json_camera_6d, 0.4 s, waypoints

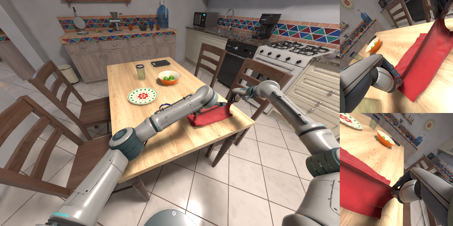R 390 -70 725, -6 61 79, -29 -77 57, 0, tips 17 47 121, 21 60 122, 4 50 124, -13 49 120, -28 51 106. L 154 1 659, 0 71 70, 1 70 -71, 0, tips 16 -41 122, 20 -53 120, 4 -49 124, -13 -48 120, -28 -50 106. Camera 540, 0 -73 -69
{"right": {"position": [0.390, -0.070, 0.725], "rotation": [-0.956, 0.193, -0.219, -0.286, -0.772, 0.568], "gripper": 0.000, "thumb": [0.017, 0.047, 0.121], "index": [0.021, 0.060, 0.122], "middle": [0.004, 0.050, 0.124], "ring": [-0.013, 0.049, 0.120], "little": [-0.028, 0.051, 0.106]}, "left": {"position": [0.154, 0.001, 0.659], "rotation": [1.000, -0.011, 0.010, 0.015, 0.700, -0.714], "gripper": 0.000, "thumb": [0.016, -0.041, 0.122], "index": [0.020, -0.053, 0.120], "middle": [0.004, -0.049, 0.124], "ring": [-0.013, -0.048, 0.120], "little": [-0.028, -0.050, 0.106]}}

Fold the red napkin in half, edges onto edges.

{"right": {"position": [0.372, -0.077, 0.778], "rotation": [-0.960, 0.185, -0.209, -0.271, -0.796, 0.541], "gripper": 0.000, "thumb": [0.017, 0.057, 0.117], "index": [0.020, 0.056, 0.121], "middle": [0.004, 0.044, 0.121], "ring": [-0.013, 0.048, 0.120], "little": [-0.028, 0.050, 0.106]}, "left": {"position": [0.136, -0.007, 0.713], "rotation": [1.000, -0.011, 0.012, 0.016, 0.687, -0.726], "gripper": 0.000, "thumb": [0.017, -0.054, 0.117], "index": [0.020, -0.046, 0.118], "middle": [0.005, -0.044, 0.121], "ring": [-0.013, -0.049, 0.120], "little": [-0.028, -0.050, 0.106]}}
